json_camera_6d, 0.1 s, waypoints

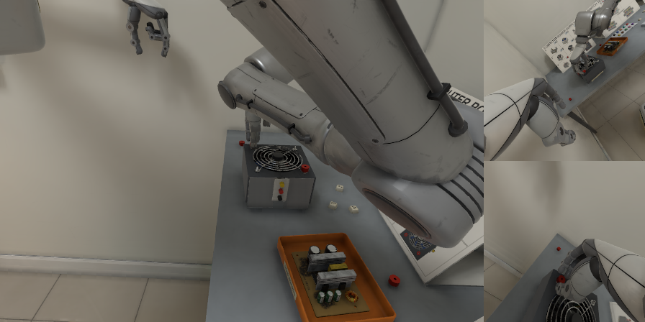R 28 -52 741, -5 84 53, -1 -53 85, 18, tips 16 33 134, 26 68 135, 7 66 134, -11 47 60. L -236 -289 793, -7 86 50, -99 -10 5, 31, tips 13 -18 134, 16 -84 136, 7 -47 80, -11 -43 71. Base. Camera 438, 7 -86 -50
{"right": {"position": [0.028, -0.052, 0.741], "rotation": [-0.999, -0.040, -0.032, -0.006, -0.533, 0.846], "gripper": 0.018, "thumb": [0.016, 0.033, 0.134], "index": [0.026, 0.068, 0.135], "middle": [0.007, 0.066, 0.134], "ring": [-0.011, 0.047, 0.060]}, "left": {"position": [-0.236, -0.289, 0.793], "rotation": [-0.093, 0.495, -0.864, -0.993, -0.103, 0.048], "gripper": 0.031, "thumb": [0.013, -0.018, 0.134], "index": [0.016, -0.084, 0.136], "middle": [0.007, -0.047, 0.080], "ring": [-0.011, -0.043, 0.071]}, "base": [0.000, 0.000, 0.000]}

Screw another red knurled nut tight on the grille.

{"right": {"position": [0.029, -0.054, 0.740], "rotation": [-0.954, 0.091, -0.286, -0.289, -0.536, 0.793], "gripper": 0.020, "thumb": [0.015, 0.031, 0.133], "index": [0.026, 0.069, 0.135], "middle": [0.007, 0.068, 0.135], "ring": [-0.011, 0.045, 0.063]}, "left": {"position": [-0.236, -0.290, 0.794], "rotation": [-0.095, 0.495, -0.863, -0.993, -0.107, 0.048], "gripper": 0.031, "thumb": [0.013, -0.018, 0.134], "index": [0.016, -0.084, 0.136], "middle": [0.007, -0.047, 0.080], "ring": [-0.011, -0.044, 0.071]}, "base": [0.001, 0.000, 0.000]}
